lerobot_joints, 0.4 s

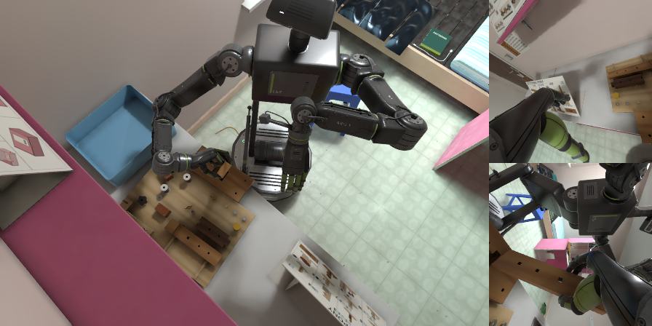R joints 33 52 -17 97 128 -99 -124, 393 -216 215, 28 72 -63, -85 49 19, 44, tips 16 17 124, 24 76 126, 6 76 125, -10 43 56, -22 42 51. L joints 112 19 -81 110 78 -98 89, 427 -4 352, 0 0 -100, -100 0 0, 96, tips 15 12 123, 21 -106 124, 4 -106 125, -13 -107 122, -28 -104 102. Torso joints 406. Base. Camera 762 -107 1261, -36 -3 -93, -11 99 1
{"right_j1.pos": 33.2, "right_j2.pos": 51.9, "right_j3.pos": -17.2, "right_j4.pos": 96.9, "right_j5.pos": 128.0, "right_j6.pos": -99.4, "right_j7.pos": -123.6, "right_grip.pos": 45, "right_thumb_x.pos": 15.6, "right_thumb_y.pos": 17.4, "right_thumb_z.pos": 124.5, "right_index_x.pos": 23.8, "right_index_y.pos": 76.0, "right_index_z.pos": 125.5, "right_middle_x.pos": 5.8, "right_middle_y.pos": 76.0, "right_middle_z.pos": 125.0, "right_ring_x.pos": -10.1, "right_ring_y.pos": 42.6, "right_ring_z.pos": 55.7, "right_little_x.pos": -22.1, "right_little_y.pos": 42.0, "right_little_z.pos": 50.8, "left_j1.pos": 112.1, "left_j2.pos": 18.8, "left_j3.pos": -81.2, "left_j4.pos": 109.7, "left_j5.pos": 78.0, "left_j6.pos": -98.3, "left_j7.pos": 88.9, "left_grip.pos": 100, "left_thumb_x.pos": 15.1, "left_thumb_y.pos": 12.0, "left_thumb_z.pos": 123.1, "left_index_x.pos": 21.1, "left_index_y.pos": -105.7, "left_index_z.pos": 124.2, "left_middle_x.pos": 4.0, "left_middle_y.pos": -106.2, "left_middle_z.pos": 125.3, "left_ring_x.pos": -12.5, "left_ring_y.pos": -106.9, "left_ring_z.pos": 121.6, "left_little_x.pos": -28.1, "left_little_y.pos": -104.4, "left_little_z.pos": 102.2, "t1.pos": 405.9, "forward.pos": 0.0, "left.pos": 0.0, "turn_left.pos": 0.0}

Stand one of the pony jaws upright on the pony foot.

{"right_j1.pos": 31.9, "right_j2.pos": 51.6, "right_j3.pos": -17.9, "right_j4.pos": 97.4, "right_j5.pos": 125.4, "right_j6.pos": -99.3, "right_j7.pos": -125.4, "right_grip.pos": 30, "right_thumb_x.pos": 18.2, "right_thumb_y.pos": 57.4, "right_thumb_z.pos": 110.5, "right_index_x.pos": 21.4, "right_index_y.pos": 54.4, "right_index_z.pos": 120.4, "right_middle_x.pos": 5.2, "right_middle_y.pos": 56.2, "right_middle_z.pos": 118.1, "right_ring_x.pos": -10.6, "right_ring_y.pos": 42.1, "right_ring_z.pos": 56.3, "right_little_x.pos": -21.7, "right_little_y.pos": 42.0, "right_little_z.pos": 50.7, "left_j1.pos": 112.1, "left_j2.pos": 18.8, "left_j3.pos": -81.2, "left_j4.pos": 109.7, "left_j5.pos": 78.0, "left_j6.pos": -98.3, "left_j7.pos": 89.0, "left_grip.pos": 100, "left_thumb_x.pos": 15.1, "left_thumb_y.pos": 12.0, "left_thumb_z.pos": 123.1, "left_index_x.pos": 21.1, "left_index_y.pos": -105.7, "left_index_z.pos": 124.2, "left_middle_x.pos": 4.0, "left_middle_y.pos": -106.2, "left_middle_z.pos": 125.3, "left_ring_x.pos": -12.5, "left_ring_y.pos": -106.9, "left_ring_z.pos": 121.6, "left_little_x.pos": -28.1, "left_little_y.pos": -104.4, "left_little_z.pos": 102.2, "t1.pos": 405.9, "forward.pos": 0.1, "left.pos": 0.1, "turn_left.pos": 0.0}
